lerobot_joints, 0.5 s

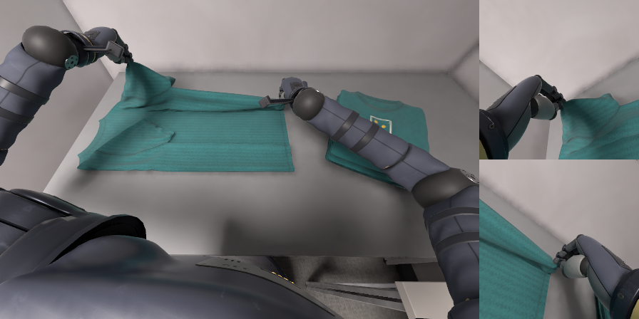R joints 65 20 -74 93 15 -62 63, 655 29 68, 40 12 -91, 87 26 42, 0, tips 13 56 118, 20 55 125, 2 57 125, -12 51 122, -27 53 109. L joints -6 73 24 116 42 -59 40, 537 504 194, 45 14 -88, -84 -26 -47, 0, tips 14 -51 120, 22 -55 126, 4 -51 124, -13 -47 122, -27 -49 109. Torso joints 594. Base. Head 17 57. Camera 117 21 491, 52 16 -84, 29 -96 0
{"right_j1.pos": 65.5, "right_j2.pos": 19.5, "right_j3.pos": -74.3, "right_j4.pos": 93.0, "right_j5.pos": 14.9, "right_j6.pos": -61.6, "right_j7.pos": 62.9, "right_grip.pos": 0, "right_thumb_x.pos": 13.2, "right_thumb_y.pos": 55.9, "right_thumb_z.pos": 117.9, "right_index_x.pos": 19.9, "right_index_y.pos": 55.0, "right_index_z.pos": 124.8, "right_middle_x.pos": 1.9, "right_middle_y.pos": 57.3, "right_middle_z.pos": 125.4, "right_ring_x.pos": -12.0, "right_ring_y.pos": 51.0, "right_ring_z.pos": 121.6, "right_little_x.pos": -27.5, "right_little_y.pos": 53.2, "right_little_z.pos": 109.4, "left_j1.pos": -6.2, "left_j2.pos": 72.5, "left_j3.pos": 23.6, "left_j4.pos": 115.8, "left_j5.pos": 42.1, "left_j6.pos": -59.0, "left_j7.pos": 39.7, "left_grip.pos": 0, "left_thumb_x.pos": 14.0, "left_thumb_y.pos": -50.9, "left_thumb_z.pos": 119.9, "left_index_x.pos": 21.6, "left_index_y.pos": -54.5, "left_index_z.pos": 126.2, "left_middle_x.pos": 4.2, "left_middle_y.pos": -51.3, "left_middle_z.pos": 123.9, "left_ring_x.pos": -12.5, "left_ring_y.pos": -47.0, "left_ring_z.pos": 121.8, "left_little_x.pos": -27.1, "left_little_y.pos": -49.5, "left_little_z.pos": 109.3, "t1.pos": 593.7, "forward.pos": 0.0, "left.pos": 0.0, "turn_left.pos": 0.0, "pan.pos": 17.1, "tilt.pos": 57.4}

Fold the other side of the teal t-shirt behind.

{"right_j1.pos": 64.9, "right_j2.pos": 20.1, "right_j3.pos": -74.5, "right_j4.pos": 94.7, "right_j5.pos": 14.1, "right_j6.pos": -62.7, "right_j7.pos": 63.2, "right_grip.pos": 0, "right_thumb_x.pos": 19.3, "right_thumb_y.pos": 75.8, "right_thumb_z.pos": 104.9, "right_index_x.pos": 19.6, "right_index_y.pos": 35.8, "right_index_z.pos": 115.4, "right_middle_x.pos": 5.0, "right_middle_y.pos": 45.8, "right_middle_z.pos": 120.0, "right_ring_x.pos": -12.0, "right_ring_y.pos": 50.9, "right_ring_z.pos": 121.6, "right_little_x.pos": -27.4, "right_little_y.pos": 53.2, "right_little_z.pos": 109.4, "left_j1.pos": -15.3, "left_j2.pos": 61.1, "left_j3.pos": 36.2, "left_j4.pos": 125.5, "left_j5.pos": 40.6, "left_j6.pos": -64.6, "left_j7.pos": 33.3, "left_grip.pos": 0, "left_thumb_x.pos": 19.6, "left_thumb_y.pos": -75.5, "left_thumb_z.pos": 104.0, "left_index_x.pos": 19.3, "left_index_y.pos": -30.7, "left_index_z.pos": 114.5, "left_middle_x.pos": 4.2, "left_middle_y.pos": -43.7, "left_middle_z.pos": 119.6, "left_ring_x.pos": -12.5, "left_ring_y.pos": -47.0, "left_ring_z.pos": 121.8, "left_little_x.pos": -27.9, "left_little_y.pos": -50.3, "left_little_z.pos": 109.3, "t1.pos": 593.7, "forward.pos": 0.1, "left.pos": 0.0, "turn_left.pos": 0.0, "pan.pos": 17.0, "tilt.pos": 57.4}
